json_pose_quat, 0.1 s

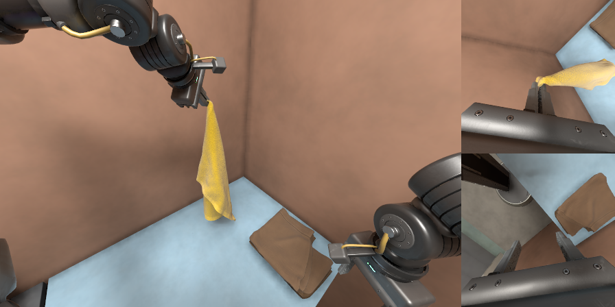R 350 -182 1228, 0 0 -100, 90 44 0, 71. L 585 246 1522, 77 1 -64, -64 -1 -77, 4. Base. Head 17 32. Camera 136 27 1646, 81 25 -52, 30 -96 0
{"right": {"position": [0.350, -0.182, 1.228], "rotation": [0.000, 0.529, 0.848, -0.001], "gripper": 0.071}, "left": {"position": [0.585, 0.246, 1.522], "rotation": [0.303, -0.644, 0.635, -0.300], "gripper": 0.004}, "base": [0.000, 0.000, 0.000], "head": [0.300, 0.551]}

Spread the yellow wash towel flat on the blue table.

{"right": {"position": [0.349, -0.182, 1.228]}, "left": {"position": [0.585, 0.246, 1.523], "gripper": 0.006}, "base": [0.000, 0.000, 0.002]}
